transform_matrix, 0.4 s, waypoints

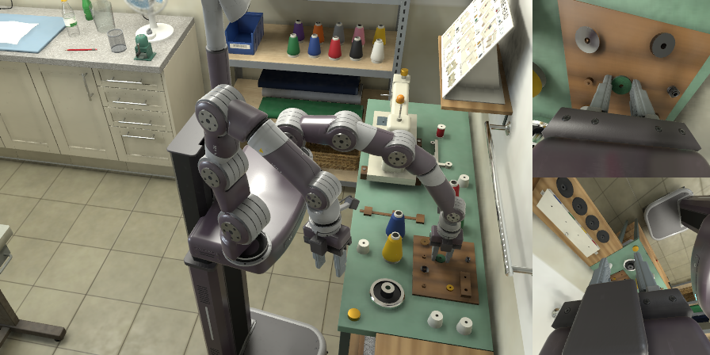R 300 -251 437, 13 -4 -99, -95 27 -14, 44. L 562 223 20, 0 0 -100, 99 14 0, 33. Base. Camera 469 -1015 1418, -28 69 -67, 94 35 -4
right matrix: -0.272 -0.953 0.130 0.300 -0.962 0.269 -0.039 -0.251 0.003 -0.135 -0.991 0.437; gripper: 0.044
left matrix: -0.143 0.990 0.000 0.562 0.990 0.143 0.004 0.223 0.004 0.000 -1.000 0.020; gripper: 0.033
base: 0.000 0.000 0.000

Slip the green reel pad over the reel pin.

right matrix: -0.279 -0.951 0.133 0.300 -0.960 0.276 -0.042 -0.250 0.003 -0.140 -0.990 0.437
left matrix: -0.144 0.990 0.000 0.562 0.990 0.144 0.002 0.223 0.002 0.000 -1.000 0.026; gripper: 0.028
